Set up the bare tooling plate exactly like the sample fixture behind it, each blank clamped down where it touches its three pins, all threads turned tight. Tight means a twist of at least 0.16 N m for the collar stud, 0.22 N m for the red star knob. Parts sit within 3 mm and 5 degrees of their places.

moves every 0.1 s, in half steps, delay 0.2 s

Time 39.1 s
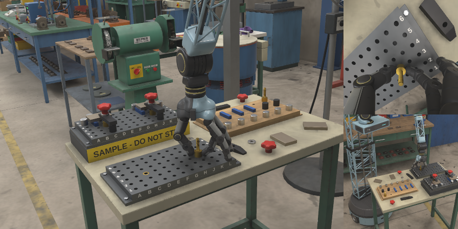C521 R511633518500600500598500480019t500478675i530595676m500520677r470595676e544467465

Rt500499500
Rt500499500m500500499
Rt500498500m500502500
Rt500497500m500503500
hold
Rt500498500i500510495r500510495
R500498500500498500500t500498500i500517491r500517491
R502500500500470500500i500517491r500517491e498478534
R502500500500434500500i500516489r500516489
R499498504500412500500i500514489m500501500r500514489
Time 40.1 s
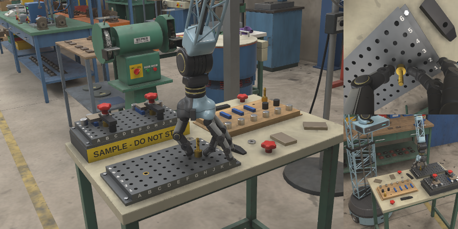C521 R511633518500600500598500480029t500473676i530603672m500525678r470603672e544466465

R500498500498406500500i500511491r500511491
R500498498498404500500
R502500500500402500500i500504497r500504497
R502500502500400500500
R500498500500398500500
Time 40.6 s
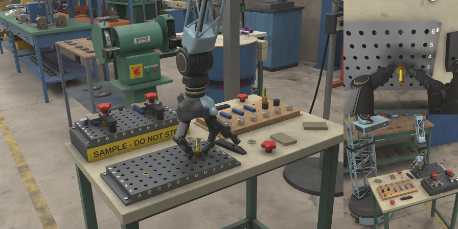C521 R511633518500600500586500552031t500472676i530623659m500526678r470623659e543460478

R500500500500394500500
R500500500500390500500
R500500500500390500500
R500498500500390500500
R502498500500390498500
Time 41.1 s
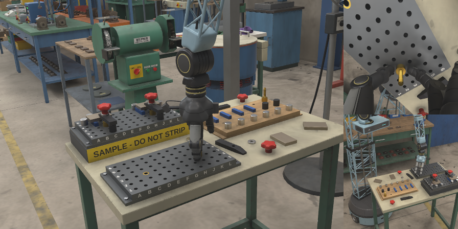C521 R511633518500600500507500600031t500472676i530625657m500526678r470625657e543456493

R502500500500392498500
R500500500498392500500
R500500502498392500500
R500498502500390500500
R502500500500390500500
